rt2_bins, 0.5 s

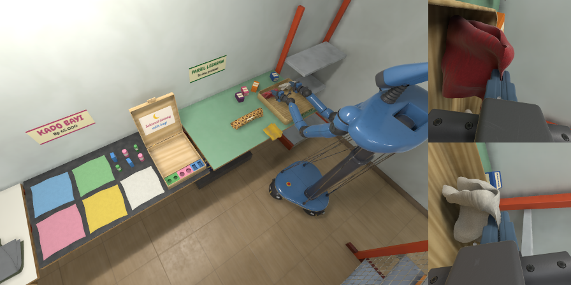R 767 -212 963, 96 -13 -26, 25 -3 97, 6. L 769 25 964, 97 -1 -26, 26 0 97, 3. Base. Camera -117 1347 2323, 43 -33 -84, -55 -83 5

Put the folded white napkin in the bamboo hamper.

0 104 128 115 129 131 128 250 105 128 114 129 131 128 241 128 128 128
